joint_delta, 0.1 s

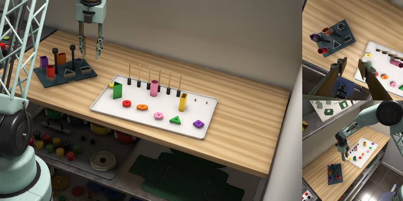R joints -10 34 102 2 44 -9, 777 139 1047, 0 2 -100, 31 -95 -2, 50. Torso joints 151. Base. Camera -692 -731 1987, 76 29 -57, 40 -91 7

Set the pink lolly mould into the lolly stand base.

R536507483485514464500 B500500500
